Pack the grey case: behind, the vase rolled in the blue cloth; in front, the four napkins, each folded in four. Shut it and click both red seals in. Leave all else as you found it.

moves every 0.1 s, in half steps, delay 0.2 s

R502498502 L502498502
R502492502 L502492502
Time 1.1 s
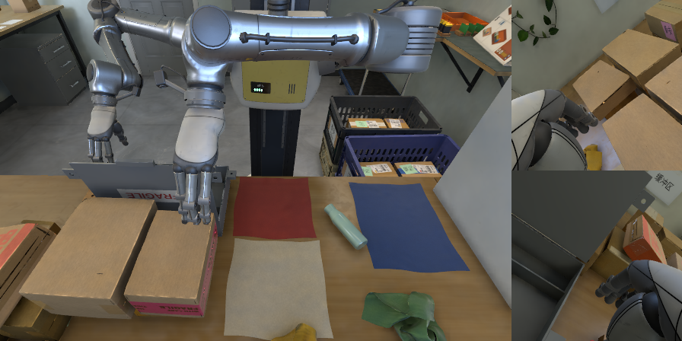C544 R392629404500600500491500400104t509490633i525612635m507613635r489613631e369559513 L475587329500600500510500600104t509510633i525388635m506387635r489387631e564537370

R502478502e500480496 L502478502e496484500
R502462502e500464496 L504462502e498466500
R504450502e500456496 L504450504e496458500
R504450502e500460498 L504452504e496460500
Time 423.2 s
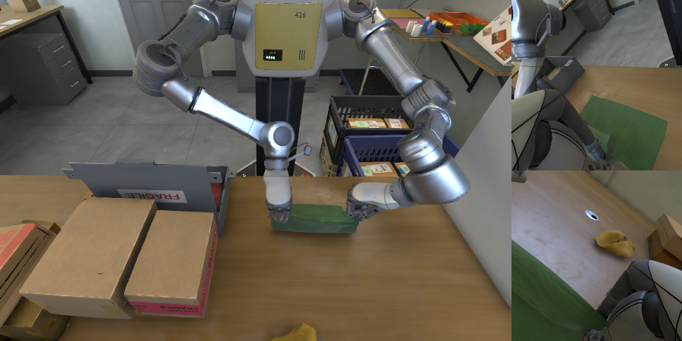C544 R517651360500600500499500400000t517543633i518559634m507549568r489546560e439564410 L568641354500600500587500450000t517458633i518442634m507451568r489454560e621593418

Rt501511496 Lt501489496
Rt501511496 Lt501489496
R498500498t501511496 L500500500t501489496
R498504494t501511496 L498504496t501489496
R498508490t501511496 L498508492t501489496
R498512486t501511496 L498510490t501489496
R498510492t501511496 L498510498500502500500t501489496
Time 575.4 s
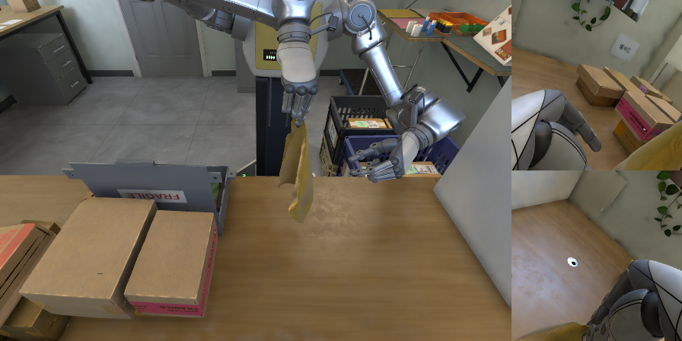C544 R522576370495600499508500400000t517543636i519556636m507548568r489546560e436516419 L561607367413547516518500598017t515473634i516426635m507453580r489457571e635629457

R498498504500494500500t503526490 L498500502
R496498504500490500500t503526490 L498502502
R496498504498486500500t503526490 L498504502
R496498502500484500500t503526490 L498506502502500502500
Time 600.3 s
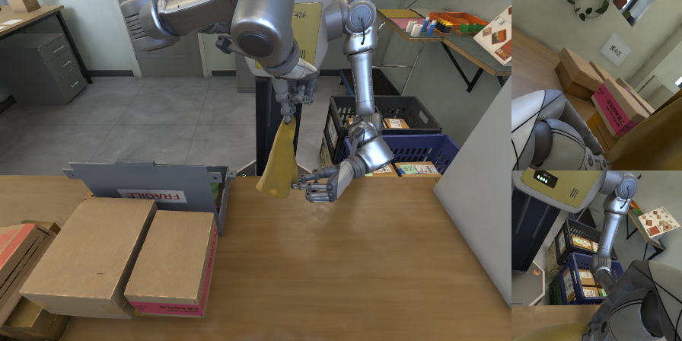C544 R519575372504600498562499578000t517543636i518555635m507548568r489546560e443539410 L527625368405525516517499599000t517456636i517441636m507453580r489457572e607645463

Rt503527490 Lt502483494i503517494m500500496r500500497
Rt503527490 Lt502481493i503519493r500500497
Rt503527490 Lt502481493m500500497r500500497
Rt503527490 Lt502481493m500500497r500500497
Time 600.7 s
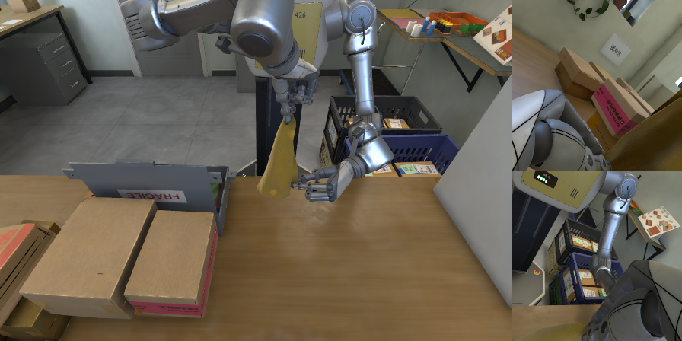C544 R519575372504600498562499578000t517543636i518555635m507548568r489546560e443539410 L527625368405525516517499599000t517456636i518442636m507453577r489457569e607645463

Rt503527490 Lt502480493m500500497r500500497
Rt503527490 Lt502480493m500500497r500500497
Rt503527490 Lt502480493m500500497r500499497
Rt503527490 Lt502480493m500500497r500499497
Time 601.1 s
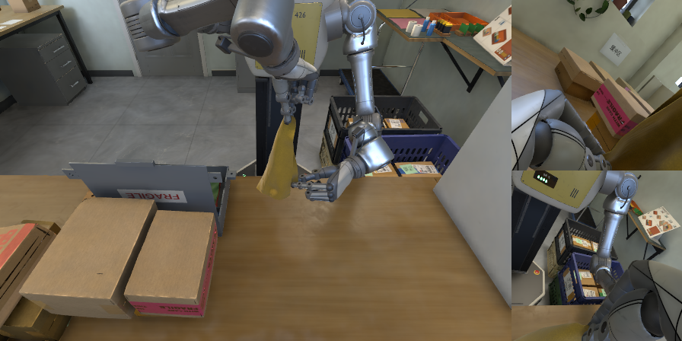C544 R519575372504600498562499578000t517543636i518555635m507548568r489546560e443539410 L527625368405525516517499599000t517457636i518443636m507452573r489457565e607645463

Rt503527490 Lt502480493m500500497r500499497
R500498502500504500500t503527490 L500498502t502480493m500500497r500499498
R500498502500508500500t503527490 L504498502500500498500t502480493m500499498
R498500504500512500500t503527490 L508498502t502480493m500499498r500498499
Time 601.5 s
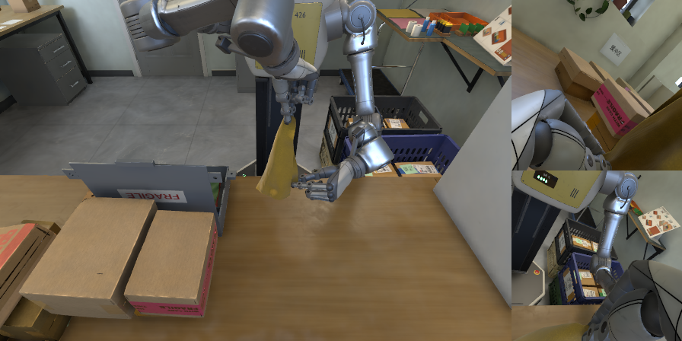C544 R519575372504600498563499578000t517543636i518555635m507548568r489546560e443539410 L527625368405525516517499599000t517457636i518443636m507452569r489455561e607645463

R498500504498518500500t503527490 L510498502498500496500t502480493
R500500504498522500500t503527490 L512496502498500496500t502480493
R500498504500526500500t503527490e478494508 L514496500500500496500t502480493e504496494
R500500502500528500500t503527490 L514496500500500496500t502480493
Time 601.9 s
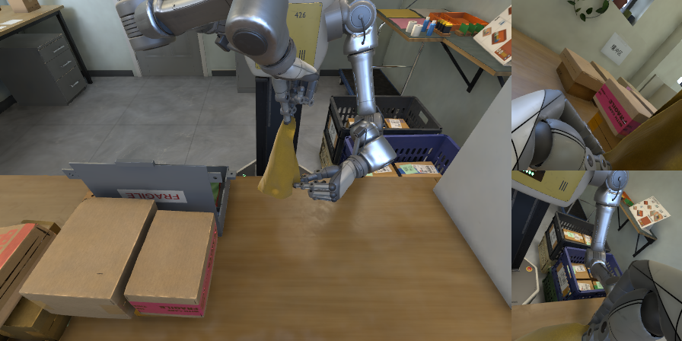C544 R519575372504600496572500569000t517543636i518555635m507548568r489546560e439539411 L529625368405528516517500599000t517457636i518443636m507451567r489453560e609644463

R498500502500528500500t503527490 L514494502498500496500t502480493
R498500504500526498500t503527490 L516494502498500496500t502480493
R498500504500526498500t503527490 L518496502500500496500t502480493
R500502504500528500500t503527490 L516494502500500496500t502480493
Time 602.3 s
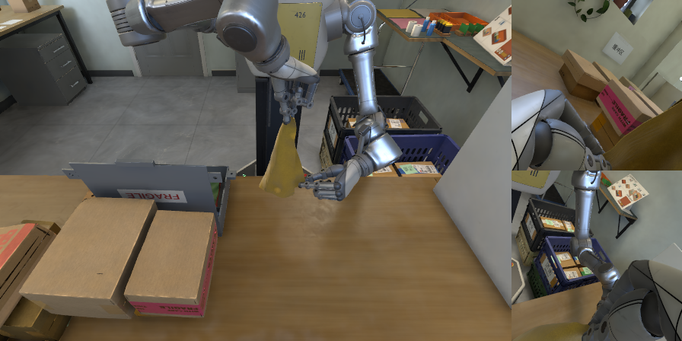C544 R519575372503600496585500553000t517543636i518555636m507548568r489546560e433537413 L533624368406531516517500599000t517457636i518443636m507451567r489453560e611644463

R500502504500528500500t503527490 L516494502500500494500t502480493
R500502504500528500500t503527490e480492510 L518494502498500494500t502480493
R500502502500528498500t503527490 L518494500498500494500t502480493
R500502502502526498500t503527490 L518494502498502494500t502480493
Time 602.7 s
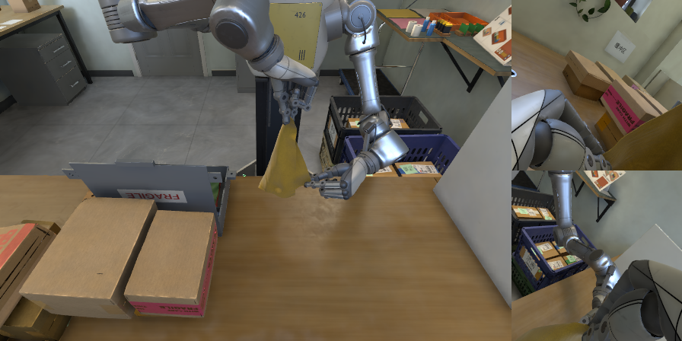C544 R519576372502600496594500534000t517543636i518555636m507548568r489546560e428536416 L537623368407534516516499599000t517457636i518443636m507451567r489453560e614642462

R498502504504526500500t503527490 L518492502498502492500t502480493
R500502504504528500500t503527490 L518490502498500492500t502480493
R500504504502528500500t503527490e488484510 L518488502500500492500t502480493
R500504502502526500500t503527490 L520488502500502492500t502480493
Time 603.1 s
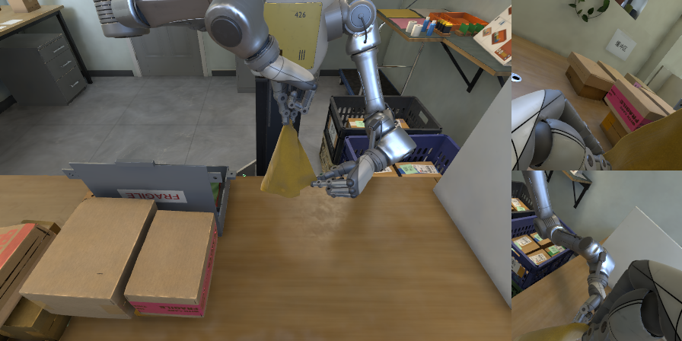C544 R519577372501600498599499514000t517544636i518555636m507548568r489546560e424534418 L541622368409539516517500599000t517457636i518443636m507451567r489453560e618640461

R500504504502526500500t503527490 L520490502498502492500t502480493
R500506504502528500500t503527490 L520490502498500492500t502480493
R500504504502528498500t503527490 L518488504498500492500t502480493
R498504504504526498500t503527490 L518486504498502492500t502480493
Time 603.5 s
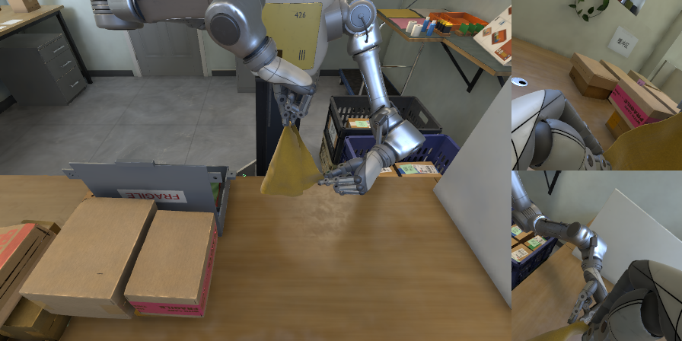C544 R519579372501600500600499491000t517544636i518555636m507548568r489546560e421531421 L546620368412545516517499598000t517457636i518443636m507451567r489453560e622638460

R498506504504526500500t503527490 L520484504498502492500t502480493
R500508504502524500500t503527490 L518486504500500492500t502480493
R500506504502522500500t503527490 L518488502500500492500t502480493
R500504502502518500500t503527490 L514490502t502480493
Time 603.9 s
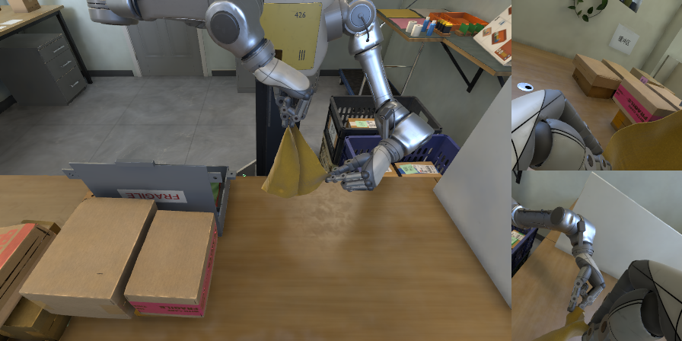C544 R519580373501600503597499475000t517544636i518555636m507548568r489546560e419529423 L549618368415550516518499598000t517457636i518443636m507451567r489453560e626635458

R500502502500512500500t503527490 L508492504498502496500t502480493
R498500502500506500500t503527490 L504496502t502480493
R498498504t503527490 Lt502480493
Rt503526490 L500498502t502480493
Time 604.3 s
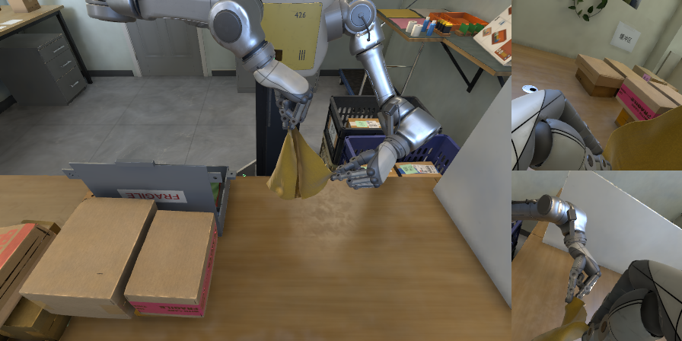C544 R519581373502600504594500465000t517544636i518555636m507548568r489546560e418528423 L552617368417553516519500598000t517457636i518443636m507451567r489453560e628633458

Rt503526490 Lt502480493
Rt503526490 Lt502480493
Rt503527490 Lt502480493
Rt503527490 Lt502480493
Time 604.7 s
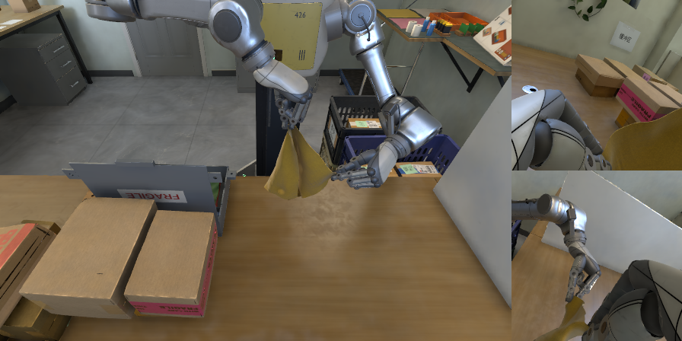C544 R519581373502600504594500465000t517544636i518555636m507548568r489546560e418528424 L552617368417553516519500598000t517457636i518443636m507451567r489453560e628633458

Rt503527490 Lt502480493
Rt503527490 Lt502480493
Rt503527490 Lt502480493
Rt503527490 Lt502480493
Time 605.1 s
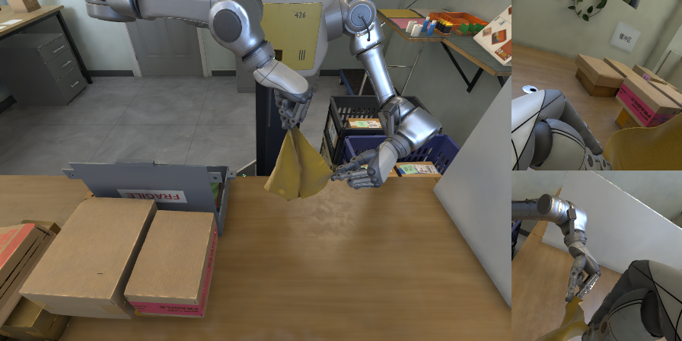C544 R519581373502600504594500465000t517544636i518555636m507548568r489546560e418528424 L552617368417553516519500598000t517457636i518443636m507451567r489453560e628633458

Rt503527490 Lt502480493
Rt503526490 Lt502480493
Rt503526490 Lt502480493
Rt503527490 Lt502480493
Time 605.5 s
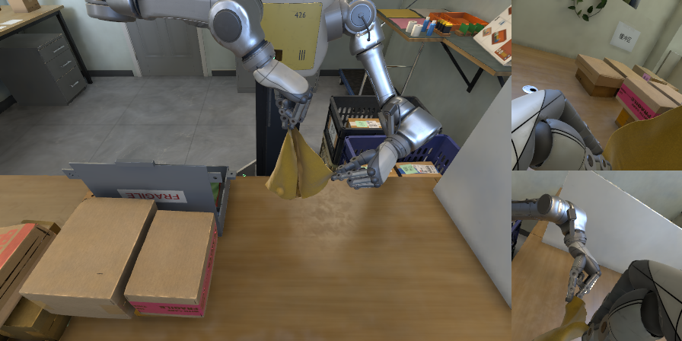C544 R519581373502600504594500465000t517544636i518555636m507548568r489546560e418528423 L552617368417553516519500598000t517457636i518443636m507451567r489453560e628633458

Rt503527490 Lt502480493
Rt503527490 Lt502480493
Rt503527490 Lt502480493
Rt503527490 Lt502480493
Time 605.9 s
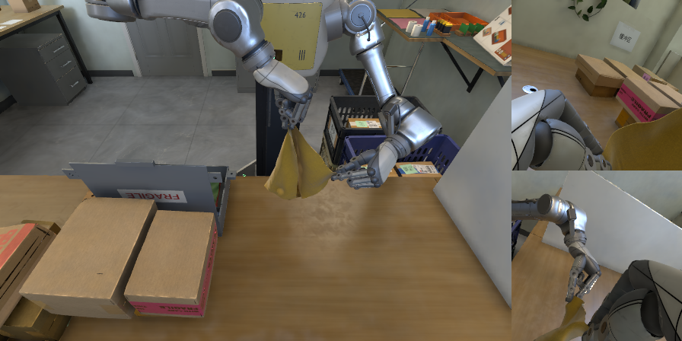C544 R519581373502600504594500466000t517544636i518555636m507548568r489546560e418528423 L552617368417553516519500598000t517457636i518443636m507451567r489453560e628633458

Rt503527490 Lt502480493
Rt503527490 Lt502480493
Rt503526490 Lt502480493
Rt503526490 Lt502480493
Rt503527490 Lt502480493
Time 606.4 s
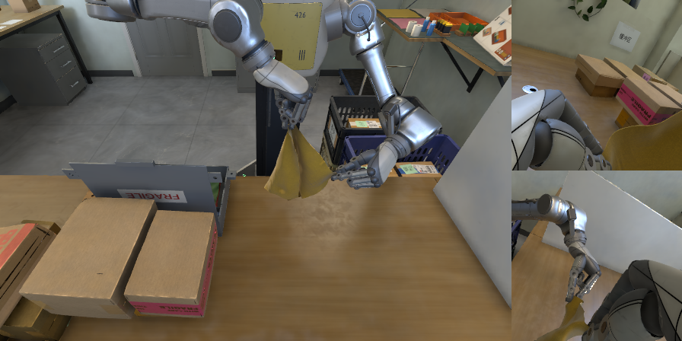C544 R519581373502600504594500466000t517544636i518555636m507548568r489546560e418528423 L552617368417553516519500598000t517457636i518443636m507451567r489453560e628633458

Rt503527490 Lt502480493
Rt503527490 Lt502480493
Rt503527490 Lt502480493
Rt503527490 Lt502480493
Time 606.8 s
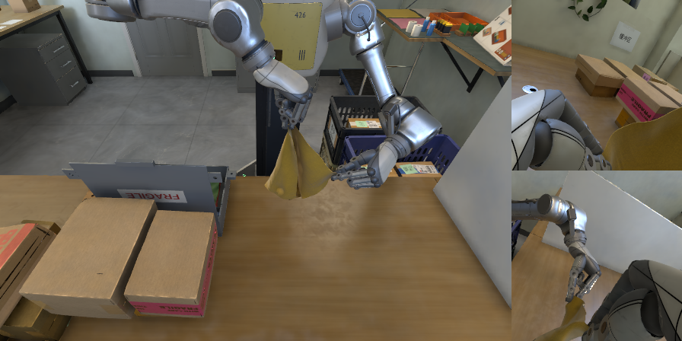C544 R519581373502600504594500465000t517544636i518555636m507548568r489546560e418528423 L552617368417553516519500598000t517457636i518443636m507451567r489453560e628633458

Rt503527490 Lt502480493
R500500502500502500500t503527490e502496500 L500498502t502480493
R500500502500506498500t503526490 L504496502500500498500t502480493
R498502502502512498500t503526490 L510492502500500494500t502480493
R498504504502516498500t503527490 L514488504498500490500t502480493
R498506504504522498500t503527490 L516486504496500488500t502480493
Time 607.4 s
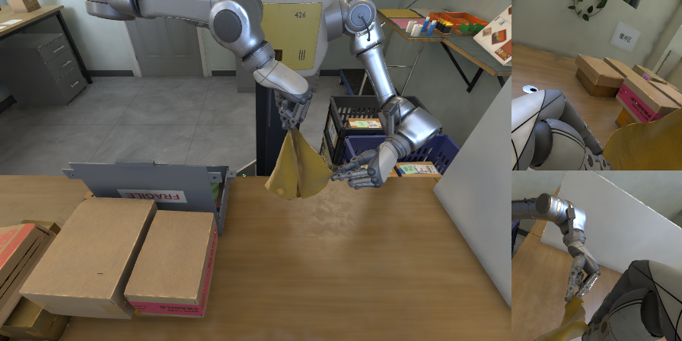C544 R519581373502600504593499463000t517544636i518555636m507548568r489546560e418527424 L553617368417554516519499598000t517457636i518443636m507451567r489453560e630633457

R498508504504526496500t503526490 L520484502498500486500t502480493
R500508504504528496500t503526490 L522482502498500484500t502480493
R498510504504528496500t503526490 L522482504496502484500t502480493
R498510504504528494500t503526490 L522480504496502484500t502480493
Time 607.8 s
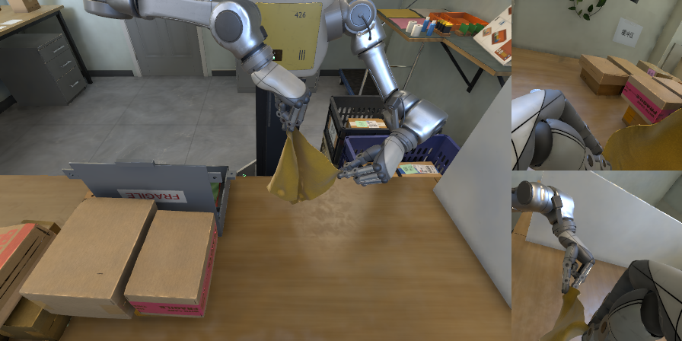C544 R519583373505600506585499447000t517544636i518555636m507548568r489546560e417526425 L557614368423562515518499598000t517457636i518443636m507451567r489453560e634628455

R498512506506528496500t503526490e498504500 L520480504498500482500t502480493
R498512504506528496500t503526490e500502500 L518482504498500482500t502480493
R500512504504530496500t503526490 L516482504496502484500t502480493
R498512506504530496500t503526490 L514482504496502484500t502480493
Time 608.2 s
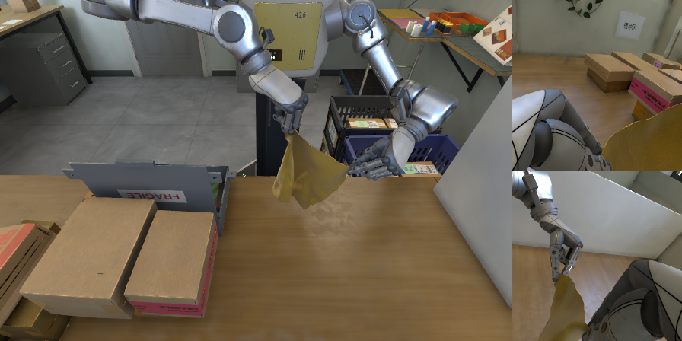C544 R519586374510599509572499431000t517544636i518555636m507548568r489546560e415526426 L562611368431571514519499598000t517457636i518443636m507451567r489453560e639623452

R498514506504528494500t503526490 L514480504498500484500t502480493
R498514506504528494500t503526490 L514480506498500484500t502480493
R498514506504528494500t503526490 L512480506496502484500t502480493
R498512506502528492500t503526490 L512480506496502484500t502480493
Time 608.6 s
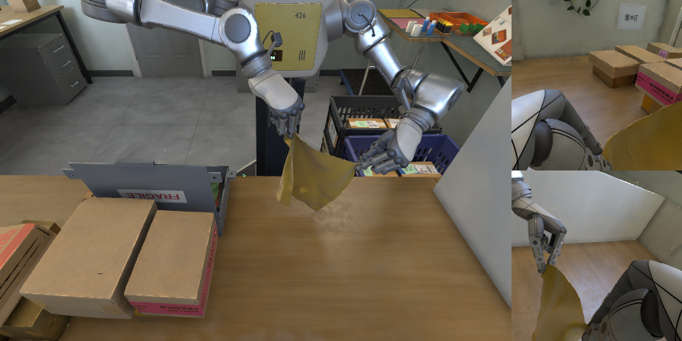C544 R519589374516598509555499417000t517544636i518555636m507548568r489546560e414530426 L566608369440579512519499598000t517457636i518443636m507451567r489453560e642617449

R498514506502528492500t503526490 L512480506498500484500t502480493
R498514506502528494500t503526490 L510482506498500484500t502480493
R498516508502528494500t503526490 L508480506498500484500t502480493
R500516508502528492500t503526490 L508480506496500484500t502480493
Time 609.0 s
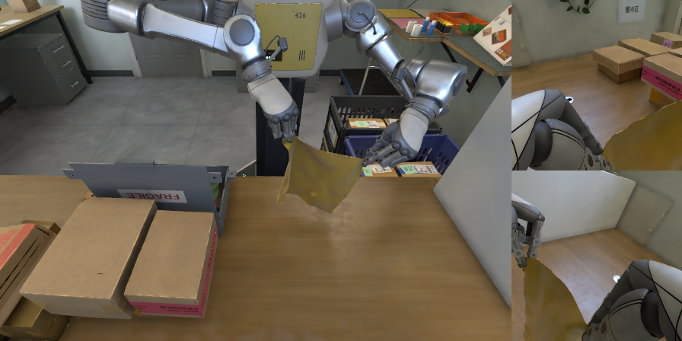C544 R519592375523597507536499407000t517544636i518555636m507548568r489546560e414535425 L569604369450586511520499598000t517457636i518443636m507451567r489453560e645612446

R500516508502528492500t503526490e504520492 L508480508496500484500t502480493
R498516508502528494500t503526490 L506480508498500486500t502480493
R498516506502526494500t503526490 L504480506498500488500t502480493
R500512506502520494500t503526490 L504484506498500488500t502480493
